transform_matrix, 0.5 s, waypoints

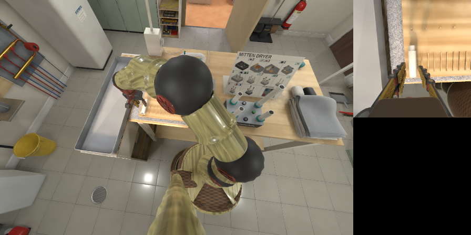R 410 462 91, 12 -2 -99, -6 -100 1, 38. Base. Camera 33 203 795, 38 2 -92, 6 -100 1
matrix: 0.991 -0.058 0.118 0.410 -0.056 -0.998 -0.019 0.462 0.119 0.012 -0.993 0.091; gripper: 0.038
base: 0.000 0.000 0.000

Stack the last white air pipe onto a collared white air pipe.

matrix: 0.991 -0.058 0.119 0.410 -0.057 -0.998 -0.011 0.461 0.119 0.004 -0.993 0.034
